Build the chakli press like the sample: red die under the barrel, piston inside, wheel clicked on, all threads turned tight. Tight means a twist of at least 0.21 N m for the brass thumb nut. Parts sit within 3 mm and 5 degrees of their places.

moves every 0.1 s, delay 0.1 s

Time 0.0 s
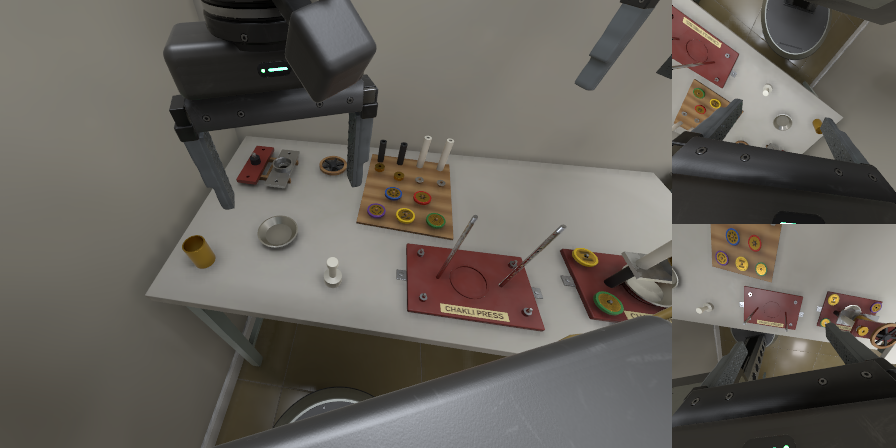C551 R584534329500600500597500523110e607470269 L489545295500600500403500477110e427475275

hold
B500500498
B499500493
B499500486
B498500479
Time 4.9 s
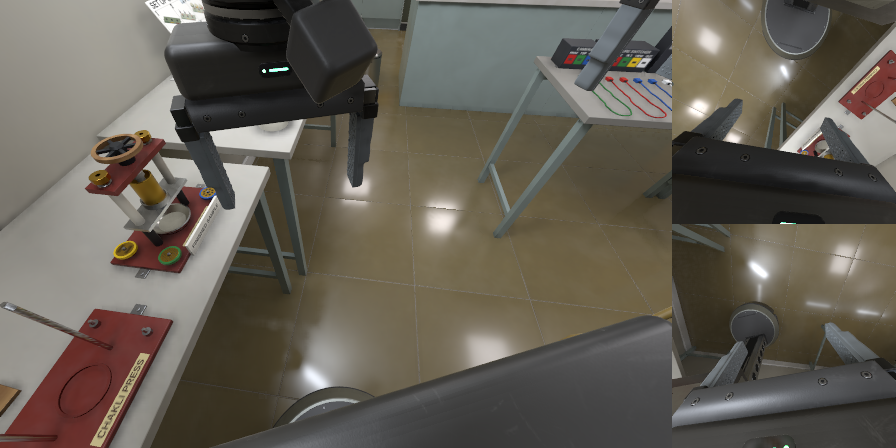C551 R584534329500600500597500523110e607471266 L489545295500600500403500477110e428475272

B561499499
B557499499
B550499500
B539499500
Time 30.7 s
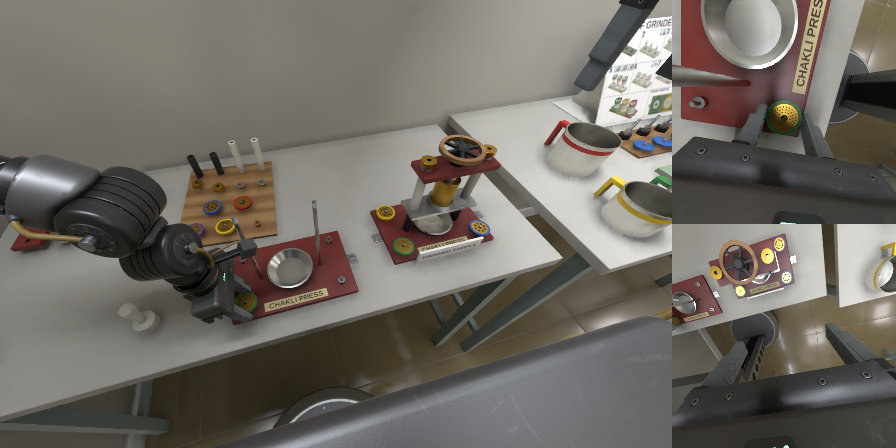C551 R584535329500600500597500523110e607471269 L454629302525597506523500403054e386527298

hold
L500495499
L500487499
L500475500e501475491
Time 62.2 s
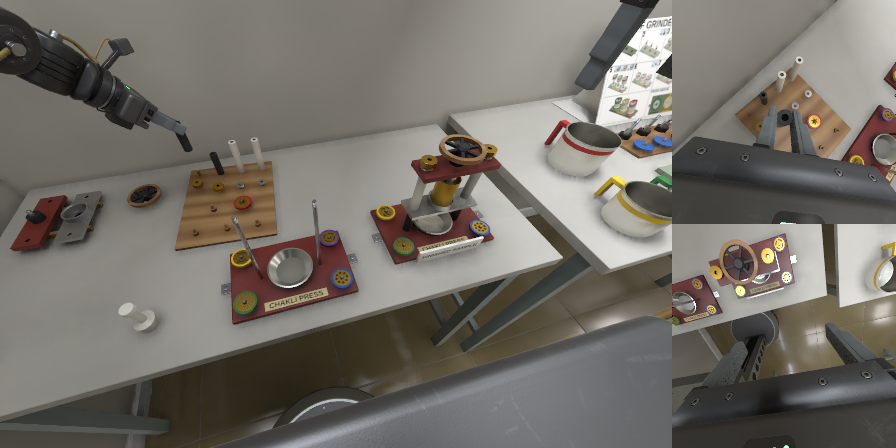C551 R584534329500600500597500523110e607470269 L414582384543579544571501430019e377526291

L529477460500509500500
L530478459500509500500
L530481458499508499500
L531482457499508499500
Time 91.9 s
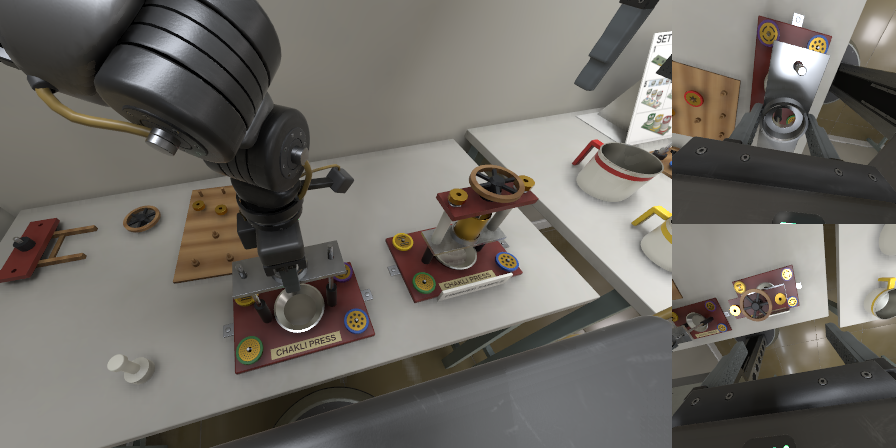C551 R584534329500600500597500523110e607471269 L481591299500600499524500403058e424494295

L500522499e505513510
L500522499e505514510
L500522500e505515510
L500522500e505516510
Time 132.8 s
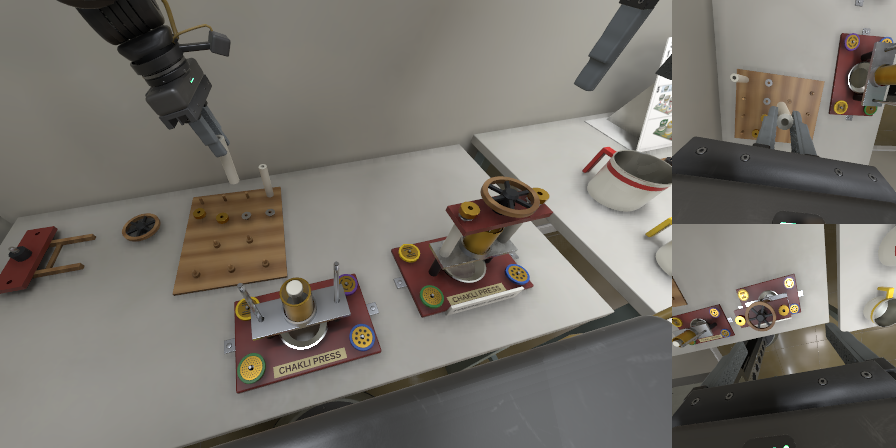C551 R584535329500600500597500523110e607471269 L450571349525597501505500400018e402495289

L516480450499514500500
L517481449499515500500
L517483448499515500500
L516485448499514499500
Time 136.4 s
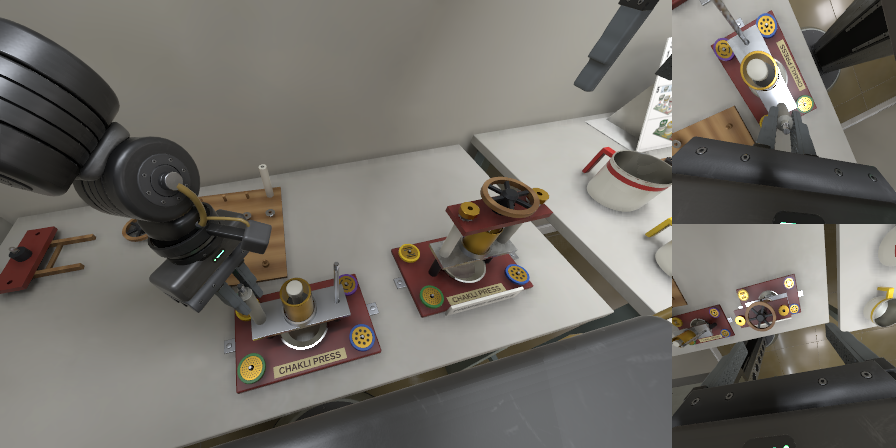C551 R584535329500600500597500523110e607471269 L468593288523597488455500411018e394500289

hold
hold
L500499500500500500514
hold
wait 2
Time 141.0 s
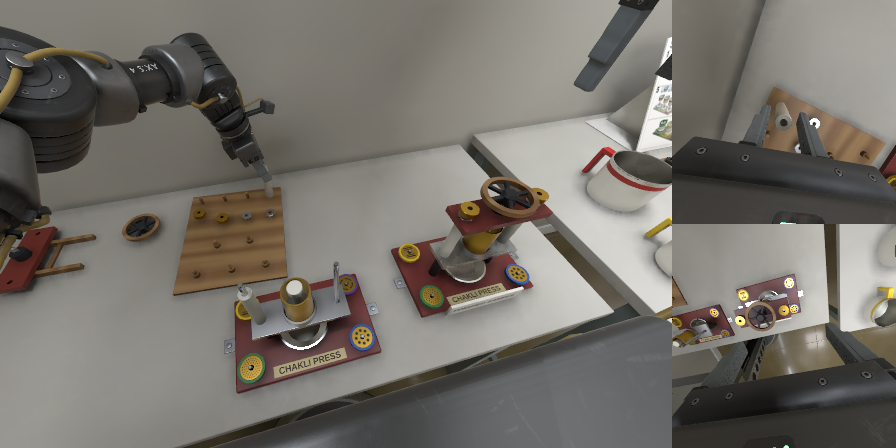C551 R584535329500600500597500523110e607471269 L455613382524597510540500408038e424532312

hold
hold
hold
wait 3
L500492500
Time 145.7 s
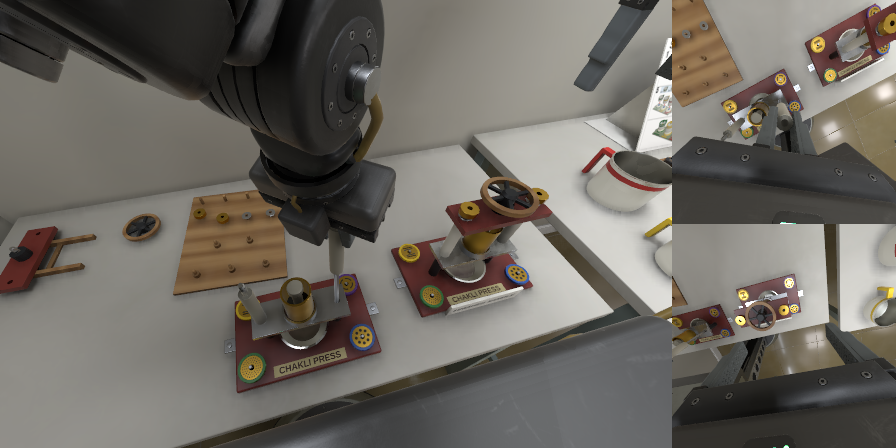C551 R584535329500600500597500523110e607471270 L500565297512596525590500456019e431482285

L501551502
L501539502e512520517
L500534500
L500530499
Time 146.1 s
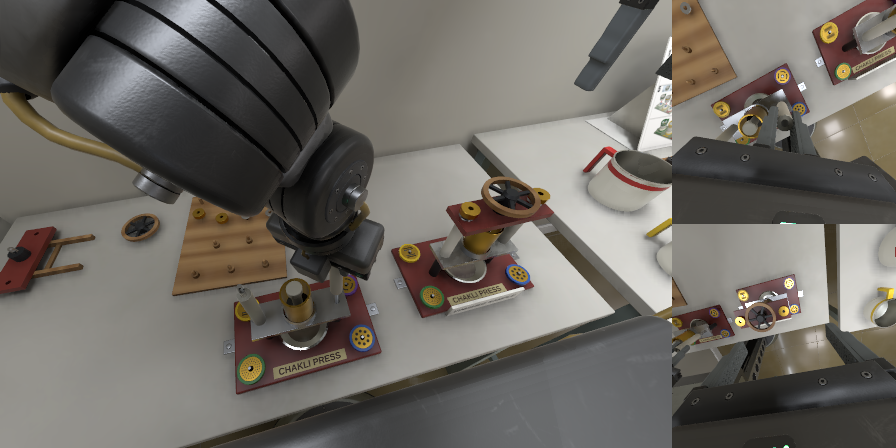C551 R584535329500600500597500523110e607471268 L499584296511597522589500455018e436491292

L500523500
L500515500
L500507500
hold
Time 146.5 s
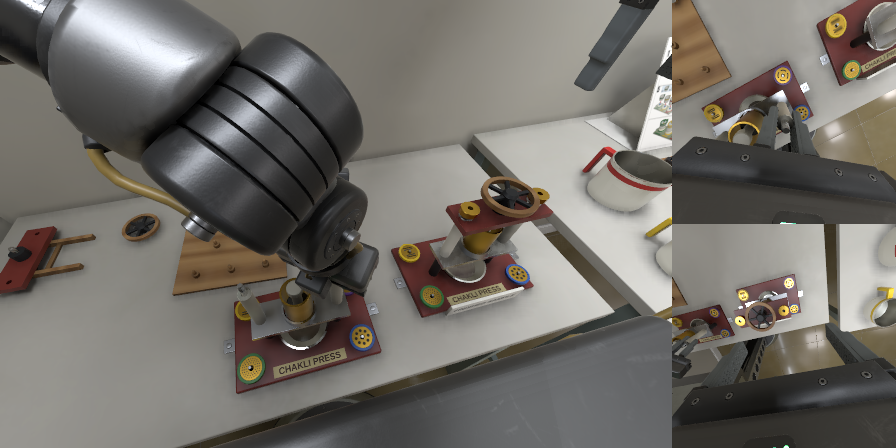C551 R584535329500600500597500523110e607471269 L499592296511597523589500455018e439497297

hold
hold
L500500500500500500514
hold
hold
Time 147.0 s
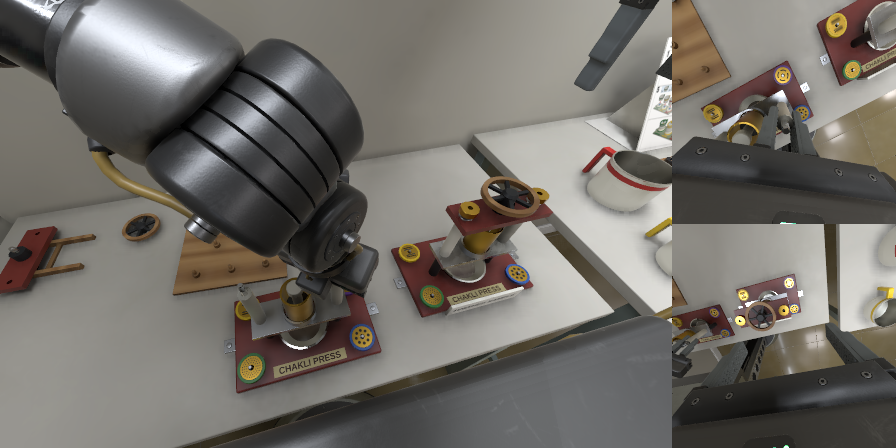C551 R584534329500600500597500523110e607471269 L499593296511597523589500455018e440497297

hold
L500498500
L500491500
L498481500
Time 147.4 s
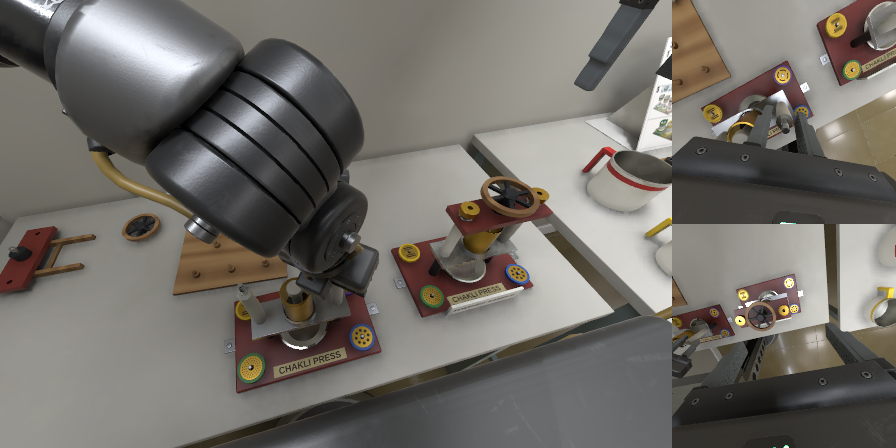C551 R584534329500600500597500523110e607471269 L500592296511597523589500455032e440497297

L493468501500499500500
L486459502499497501500
L474458504498496501500
L463464507498496500540e455482479
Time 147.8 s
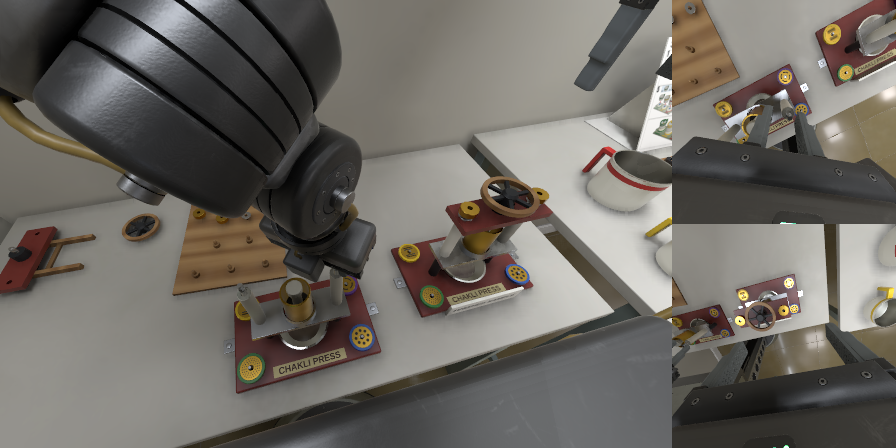C551 R584535329500600500597500523110e607471269 L496580297510597523590500457032e433490292

L455473509499496500500
L451479509499496501500
L448484509498495501500
L449488509498495501500
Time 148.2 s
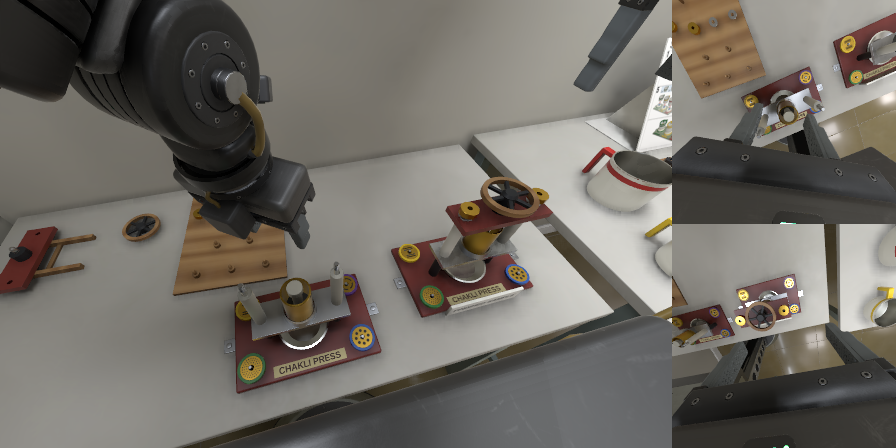C551 R584535329500600500597500523110e607471269 L478567301509597522593500463065e412485283

L447492510498495501500
L447494510498495501500e460501474
L446497510498494501500e465498470
L447497510498494501500e469502473
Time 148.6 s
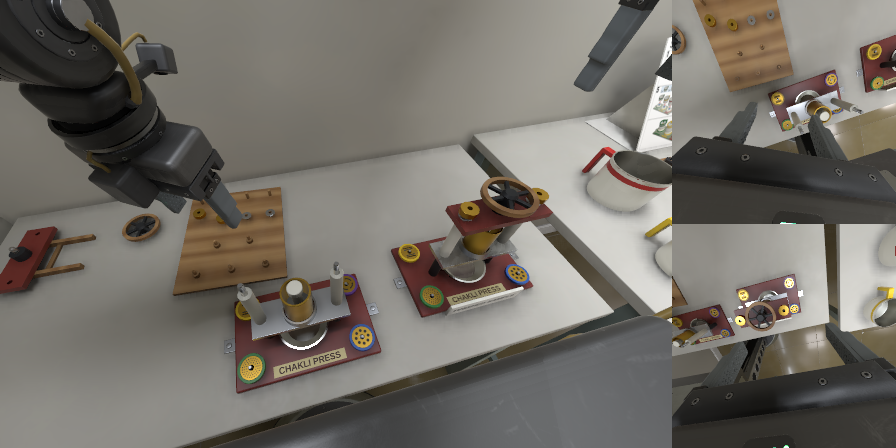C551 R584535329500600500597500523110e607471269 L459563304507598519595499469072e391486275

L446499510498494501500e472502473
L447502510498494501500e476502475
L447503510498494501500e481501476
L447504510498494501500e483504480
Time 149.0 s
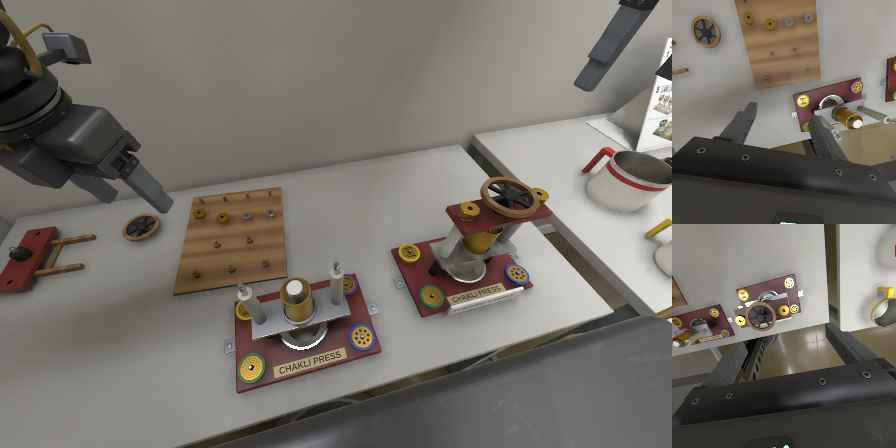C551 R584535329500600500597500523110e607471269 L435563309504599517597499477072e378487263

L446505510498494501500
L448506509498494501500
L447508510497494501500e490505490
L447510510498494501500e493502491
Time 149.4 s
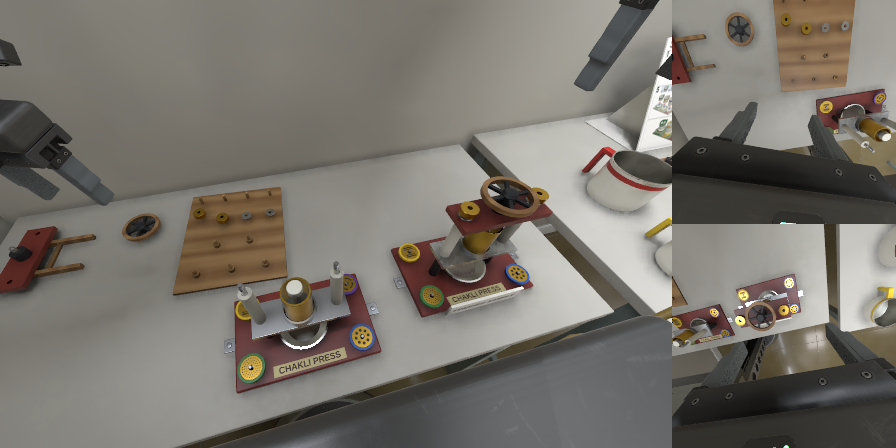C551 R584534329500600500597500523110e607471269 L410565314503599513599499487072e370491256

L447510510498493502500
L448511510498493501500
L448513510498494501500
L448515510498494501500
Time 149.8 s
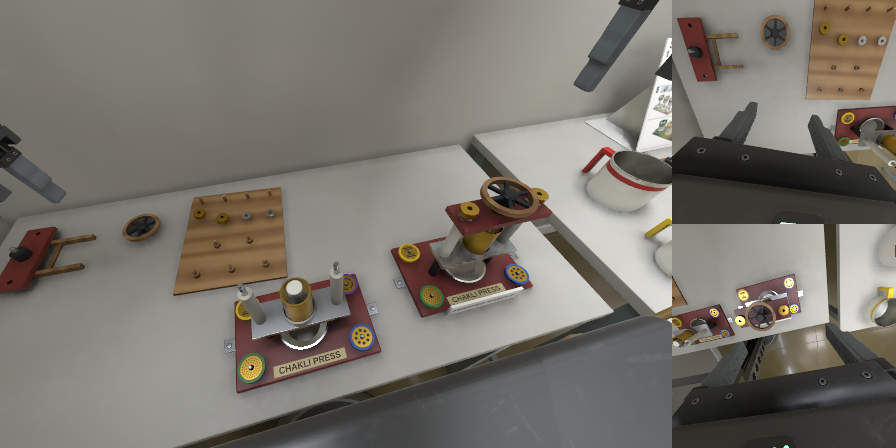C551 R584535329500600500597500523110e607471269 L387569319501600509600499497072e365494254

L448516510498494501500
L451517510498495501500
L451519510498495501500
L451522511498494501500
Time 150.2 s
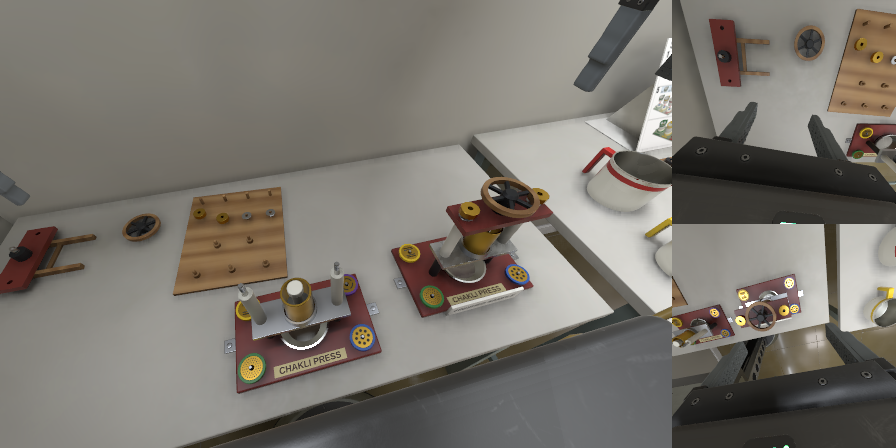C551 R584535329500600500597500523110e607471269 L368575322501600506600499504072e363500257

L452524511499494501500
L454526510499495501500
L456529510499496501500
L459533509498496501500
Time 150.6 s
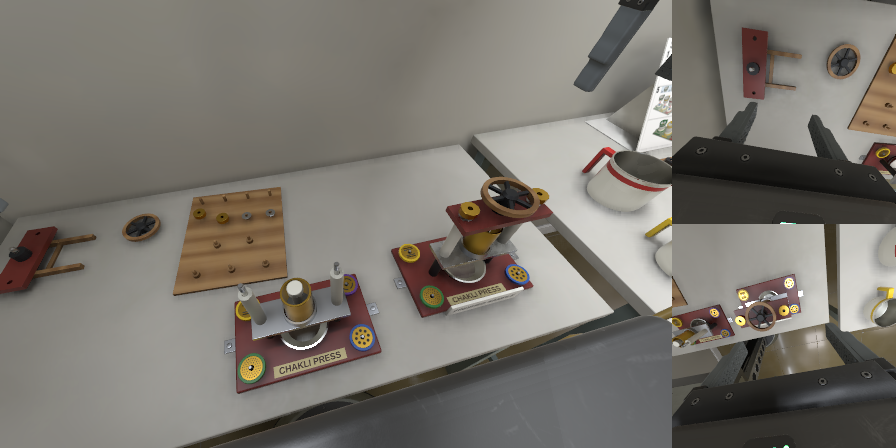C551 R584535329500600500597500523110e607471269 L344586327500600503599500513072e363509265

L464538508498496500500
L469542508499496500500
L480538506500497501500
L489532504500498501500
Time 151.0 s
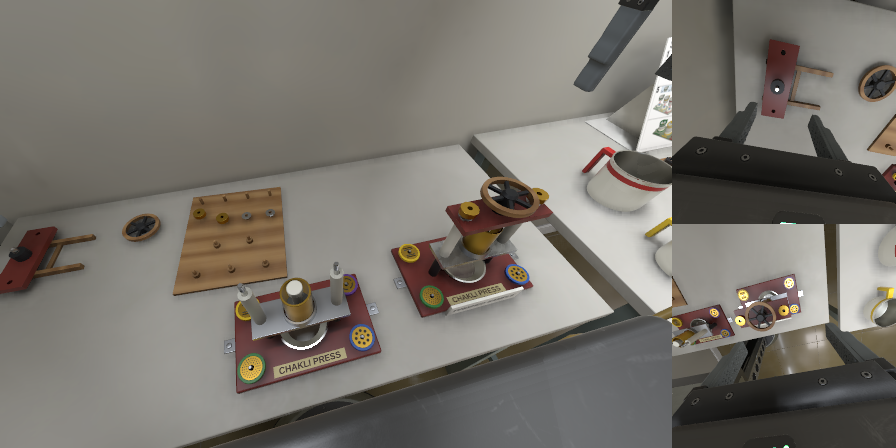C551 R584535329500600500597500523110e607471269 L328602330500600500598500519072e364524278

L496520502500498500500e501520508
L500511501e501516506
L501505501e500507502
hold
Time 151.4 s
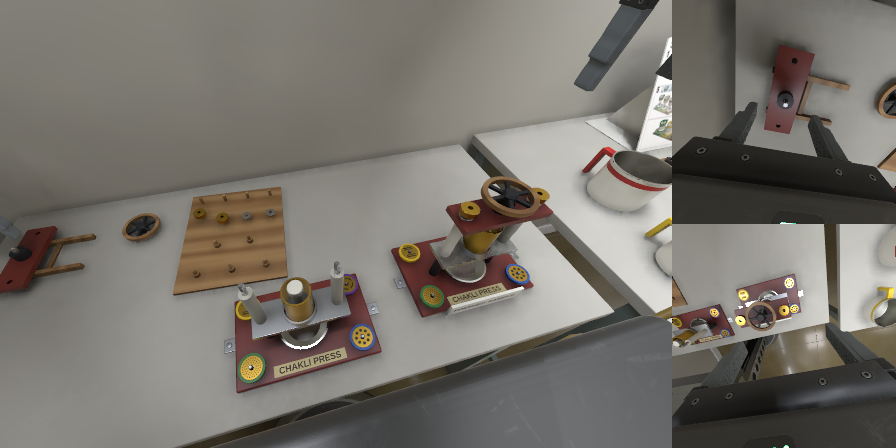C551 R584534329500600500597500523110e607471269 L325611331500600500598500522072e365533282

hold
hold
L501513500
L502526500
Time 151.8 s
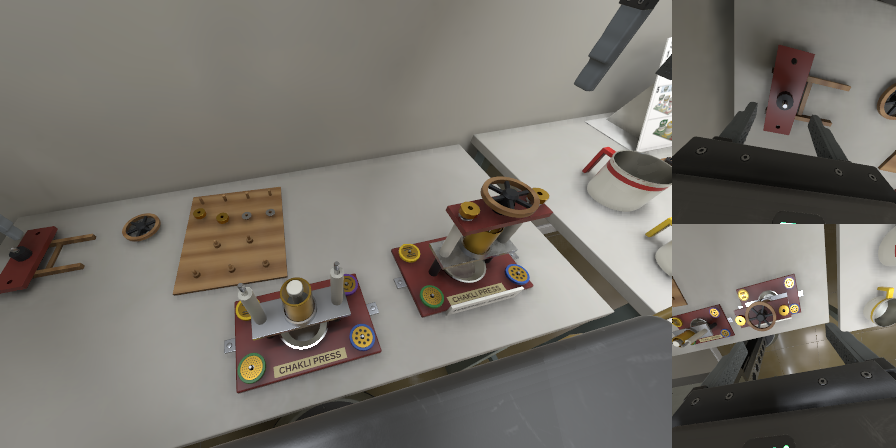C551 R584535329500600500597500523110e607471269 L325612331500600500598500522072e365533282

L501537500e495524500
L500538500e497526501
L500530500e499522502
L500518500e500514501
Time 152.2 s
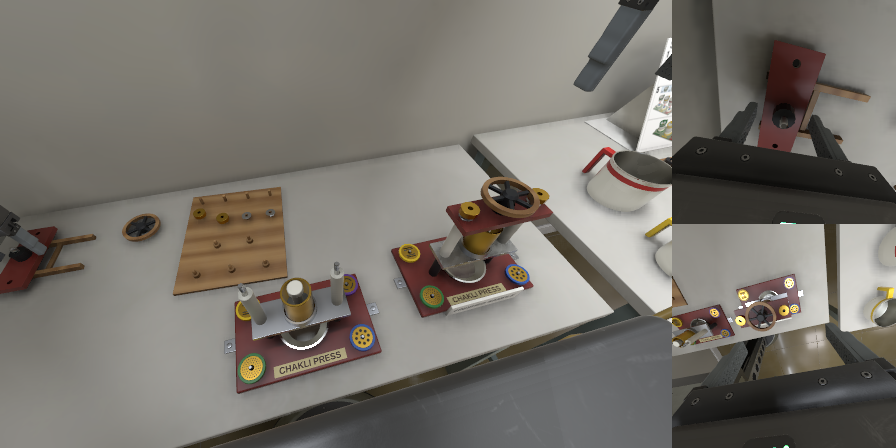C551 R584535329500600500597500523110e607471269 L325628330500600499598500522072e363542282

Le499507501
hold
L500500500
L500501500500500500477
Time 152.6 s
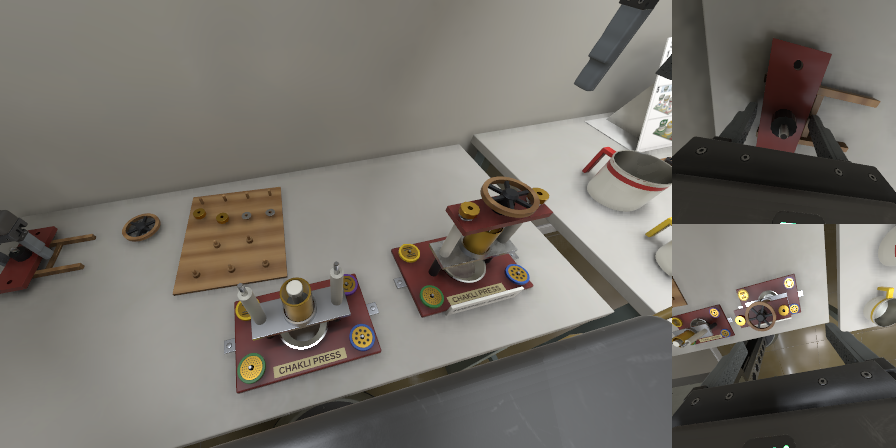C551 R584535329500600500597500523110e607471269 L325630331500600500598500522072e363546282

hold
hold
hold
hold
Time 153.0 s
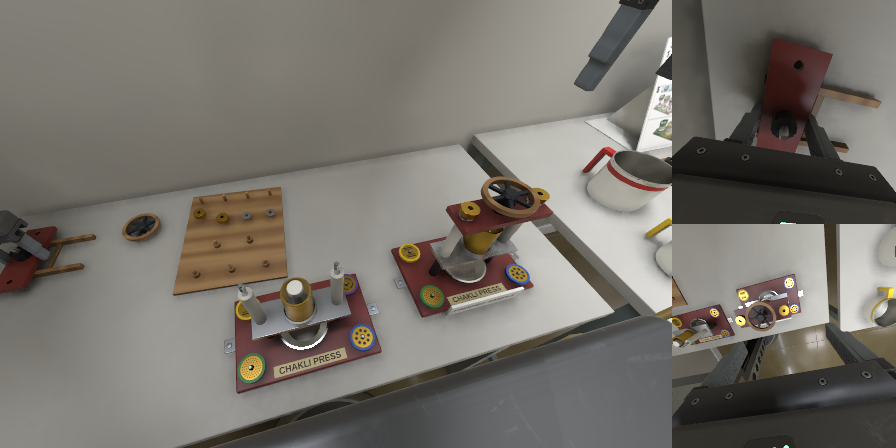C551 R584534329500600500597500523110e607471269 L325631331500600500598500521058e363546282

hold
L500491500
L501481500
L504468499500502500500
L508458497500505500500
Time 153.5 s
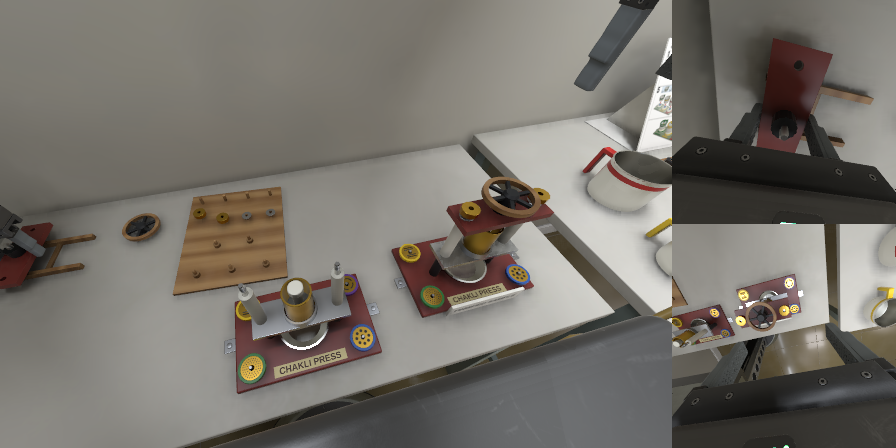C551 R584534329500600500597500523110e607471269 L326626331500600500598500521058e363544282

L519454495500508500500
L530454493500509500500
L538458491500511500500
L543462490500512500500e493468474
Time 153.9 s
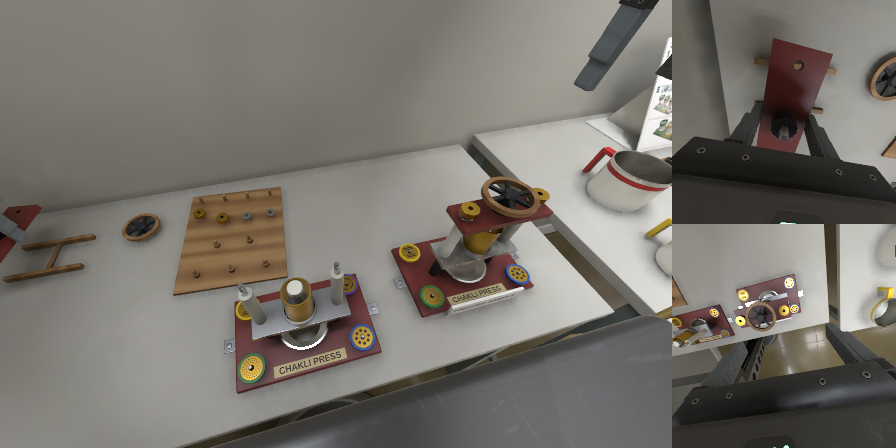C551 R584534329500600500597500523110e607471269 L335607328499600500600501509058e360529274

L547468489500513500500e497469477
L550472489500514499500e502468481
L551475488499514499500e505472486
L553477487499515499500e505477489
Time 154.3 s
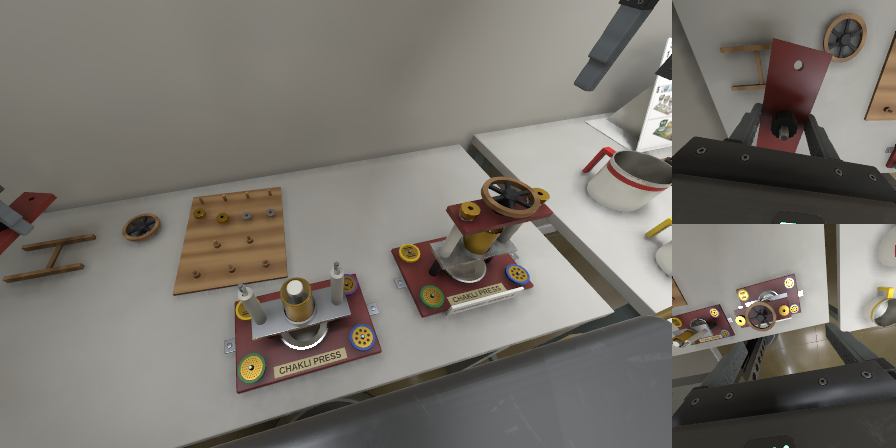C551 R584535329500600500597500523110e607471269 L355594324499600500599501489058e358516264

L554479488500515499500e506480492
L553480488500516499500e511476494
L554481487499516499500e514476498
L555483487499516500500e513480501
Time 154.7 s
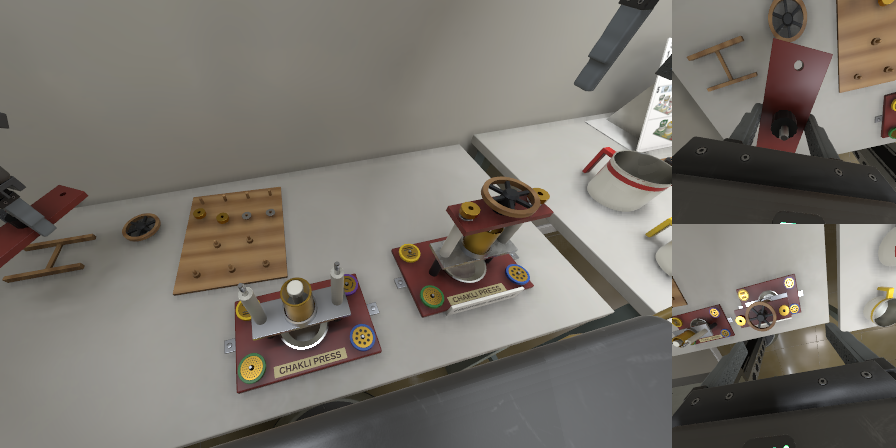C551 R584534329500600500597500523110e607471269 L377586318499600501594501467058e361506259

L556484488500517500500e514483504
L555486488500517499500e515484506
L555487487499516499500e518485509
L556487487499517499500e521484511
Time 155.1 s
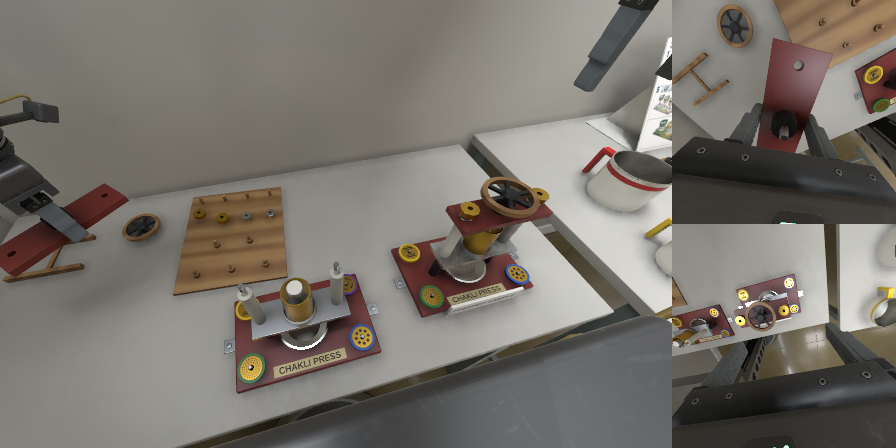C551 R584535329500600500597500523110e607471269 L400580312499600501584501445058e366498260

L556489487499517499500e523484512
L557490487500516499500e525484514
L557490487500516499500e528484515
L557491487499516499500e532485516
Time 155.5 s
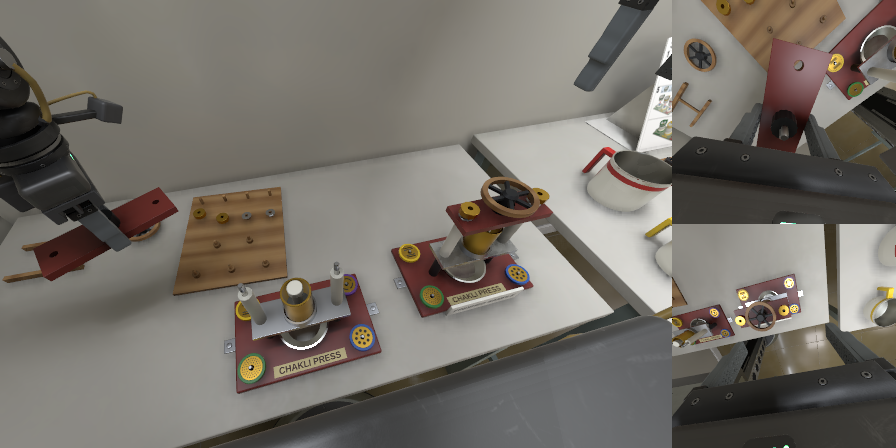C551 R584535329500600500597500523110e607471269 L423575306499600501568501427058e376491265

L556493487499515499500e532490519
L557494487499515499500
L557495488500514499500
L557496487500514499500
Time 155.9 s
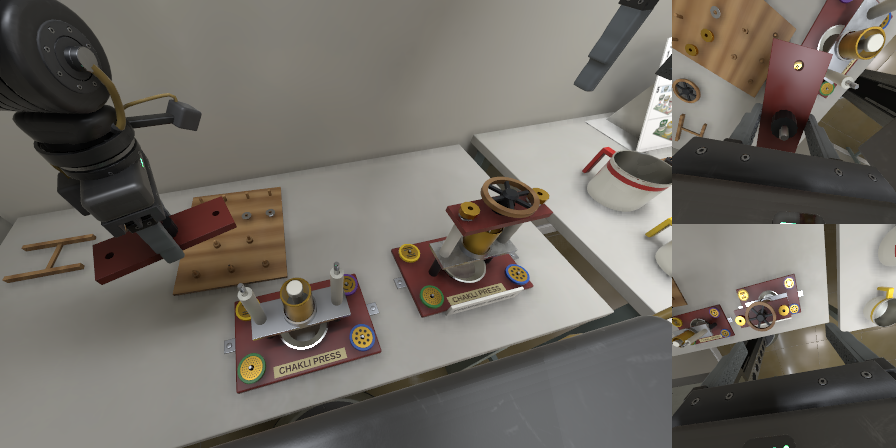C551 R584535329500600500597500523110e607471269 L444573302499600500552501415058e390486273

L557498486499513499500
L557501486499512500500
L554505488499511500500e548497515
L549509489500509499500e545500514
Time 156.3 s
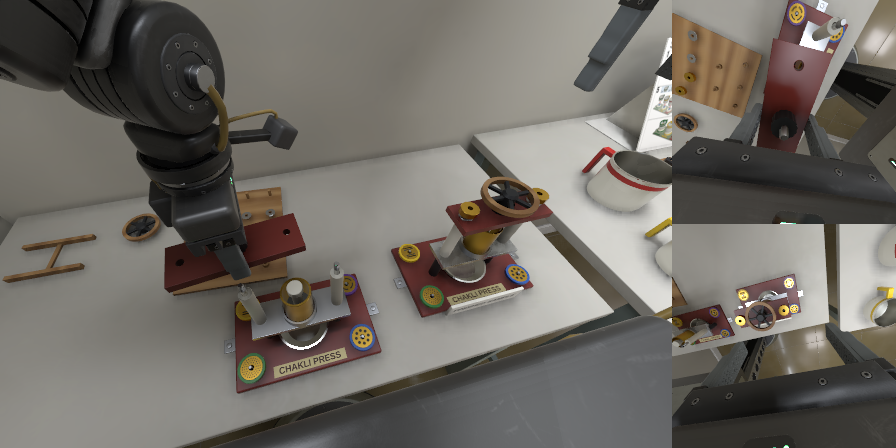C551 R584535329500600500597500523110e607471269 L471573295499600500532501405058e409482280

L535511492500506499500e532503512
L519512495500504499500e519506510
L507508498e507505506
Le502501502
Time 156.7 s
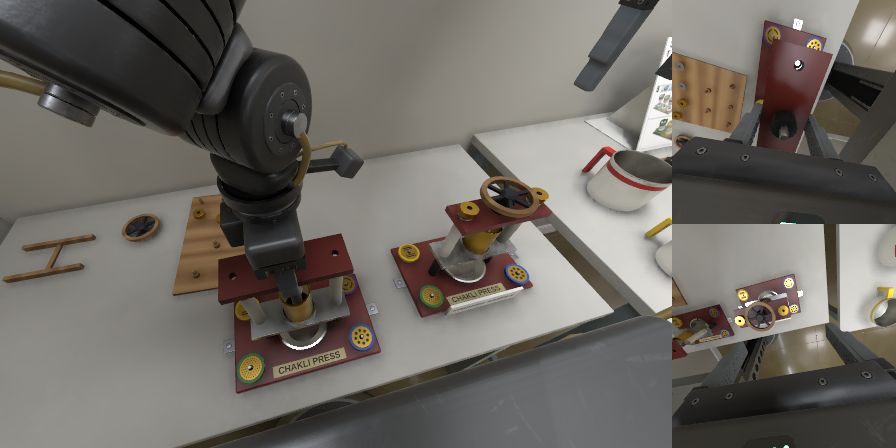C551 R584535329500600500597500523110e607471269 L483578292499600501524501403058e424483285

hold
hold
L500503500499501500500
L500507500
